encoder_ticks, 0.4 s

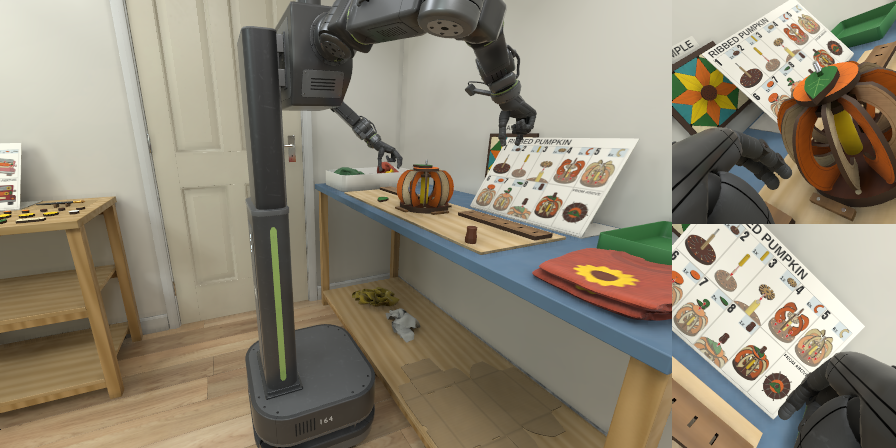R joints 59 82 -72 118 53 -52 47, 482 -353 1062, 0 0 -100, 100 0 0, 22, tips 12 15 104, 12 63 105, 5 37 62, -8 33 55, -18 33 50. L joints 83 62 -126 118 7 -17 86, 423 162 952, 0 -27 -96, -84 53 -14, 58, tips 13 -4 105, 20 -75 105, 5 -75 105, -8 -33 56, -18 -33 50. Torso joints 862. Base. Camera -242 -980 1088, 34 90 -28, 94 -35 -1
2716,2982,1227,3389,2654,1459,2588,22,12,15,104,12,63,105,5,37,62,-8,33,55,-18,33,50,2987,2756,609,3394,2127,1855,3023,58,13,-4,105,20,-75,105,5,-75,105,-8,-33,56,-18,-33,50,862,0,0,2048

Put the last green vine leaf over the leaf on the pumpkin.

2716,2983,1226,3390,2653,1460,2588,22,13,16,104,12,63,105,5,37,62,-8,33,55,-18,33,50,2794,2752,723,3237,2020,2032,3001,58,13,-4,105,20,-75,105,5,-74,105,-8,-33,56,-17,-33,50,862,0,0,2048
